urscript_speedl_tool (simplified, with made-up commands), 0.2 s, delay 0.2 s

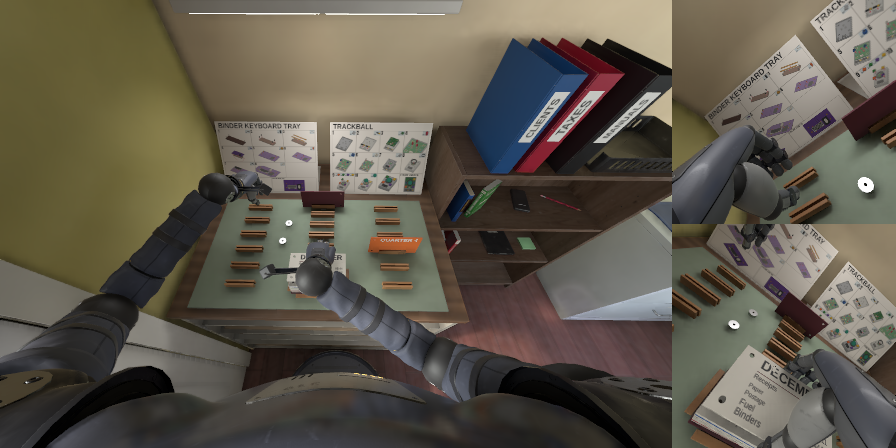R -59 609 282, -2 100 3, 2 -3 100, 87, tips 15 -6 124, 21 97 126, 4 96 125, -13 97 121, -28 93 108. L -254 541 497, 0 98 17, -1 17 -98, 21, tips 15 -29 125, 21 -65 126, 4 -64 126, -12 -65 122, -28 -67 110. Base. Head 0 54. Camera 716, 0 81 58, 100 0 0

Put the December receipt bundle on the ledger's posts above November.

right: speedl(in_tool([-0.001, 0.002, 0.037, 0.00, 0.00, 0.00]), a=5)
right: rq_move(64)
right: set_thumb([0.000, 0.000, 0.000])
right: set_index([0.000, 0.000, 0.000])
right: set_middle([0.000, 0.000, 0.000])
right: set_ring([0.000, 0.000, 0.000])
right: set_little([0.000, 0.000, 0.000])
left: speedl(in_tool([0.000, 0.000, 0.000, 0.00, 0.00, 0.00]), a=5)
left: rq_move(200)
left: set_thumb([0.000, 0.000, 0.000])
left: set_index([0.000, 0.000, 0.000])
left: set_middle([0.000, 0.000, 0.000])
left: set_ring([0.000, 0.000, 0.000])
left: set_little([0.000, 0.000, 0.000])
set_base([0.000, 0.000, 0.00])
set_head([0.00, 0.00])
